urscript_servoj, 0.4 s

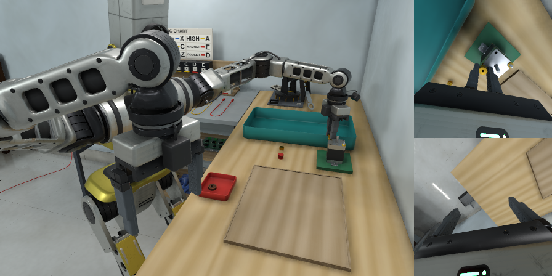R joints 125 44 -100 83 -67 107 -141, 462 -257 1099, 0 0 -100, 0 100 0, 110. L joints -37 102 30 76 101 -85 -138, 388 572 906, 0 0 -100, 77 -64 0, 18. Torso joints 337. Base. Camera 758 -473 1369, -63 65 -42, 73 68 -3
servoj([2.1742, 0.7742, -1.7537, 1.4410, -1.1722, 1.8657, -2.4547]) # right
rq_move(0) # right
servoj([-0.6509, 1.7765, 0.5269, 1.3181, 1.7678, -1.4834, -2.4165]) # left
rq_move(214) # left
set_torso([0.337])
set_base([0.000, 0.000, 0.0000])

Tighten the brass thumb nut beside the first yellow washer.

servoj([-0.6492, 1.7747, 0.5260, 1.3215, 1.7665, -1.4835, -2.4055]) # left
rq_move(175) # left
